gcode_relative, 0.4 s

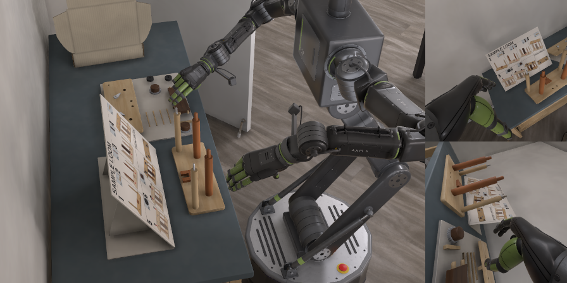R 488 -169 102, 75 10 -65, 34 79 51, 62, tips 14 9 125, 23 85 125, 6 85 125, -10 40 66, -21 39 60. L 376 424 300, 4 -27 -96, -99 8 -7, 96, tips 15 12 123, 21 -106 124, 4 -106 125, -13 -107 122, -28 -104 102. Base. Camera 684 1453 1410, -14 -72 -68, -98 20 0

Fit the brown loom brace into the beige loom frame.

T1 G91 G1 X13.2 Y-30.1 Z-2.8 A4.4 B11.4 C-9.6 S61.6
